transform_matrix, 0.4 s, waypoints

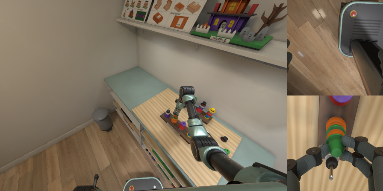R 559 -299 968, 0 0 -100, -71 70 0, 14, tips 0 -16 144, 12 17 146, -12 14 145. L 125 250 806, 0 0 -100, -1 -100 0, 126, tips 0 75 145, 12 -74 147, -12 -74 147. Base. Camera 133 -4 1614, 70 -4 -71, -5 -100 0
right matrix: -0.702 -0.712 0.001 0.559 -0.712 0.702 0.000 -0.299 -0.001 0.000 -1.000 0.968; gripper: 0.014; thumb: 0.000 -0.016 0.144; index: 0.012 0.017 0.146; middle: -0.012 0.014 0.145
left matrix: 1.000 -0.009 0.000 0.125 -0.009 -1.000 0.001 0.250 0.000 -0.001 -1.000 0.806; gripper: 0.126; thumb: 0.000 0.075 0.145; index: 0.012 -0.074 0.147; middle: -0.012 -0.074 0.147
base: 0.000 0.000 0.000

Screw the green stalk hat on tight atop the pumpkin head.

right matrix: -0.962 -0.275 -0.001 0.559 -0.275 0.962 0.000 -0.299 0.001 0.000 -1.000 0.966; gripper: 0.000; thumb: 0.000 0.001 0.136; index: 0.012 0.001 0.140; middle: -0.012 0.002 0.141
left matrix: 1.000 -0.009 -0.001 0.125 -0.009 -1.000 0.002 0.250 -0.001 -0.002 -1.000 0.806
